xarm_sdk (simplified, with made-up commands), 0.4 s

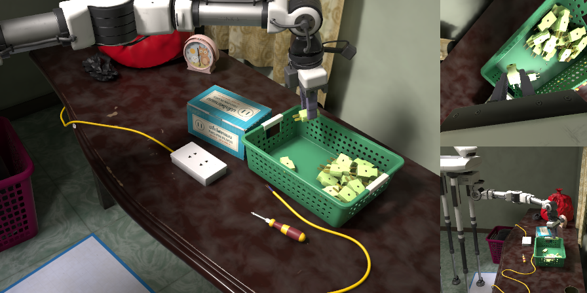R 909 -313 127, 15 -7 -99, -45 -89 -1, 25. Camera 232 -852 697, 49 61 -62, 78 -62 0
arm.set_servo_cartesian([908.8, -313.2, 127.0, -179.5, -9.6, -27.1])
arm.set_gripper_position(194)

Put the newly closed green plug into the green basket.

arm.set_servo_cartesian([908.4, -313.3, 92.2, -179.6, -10.1, -27.1])
arm.set_gripper_position(2)
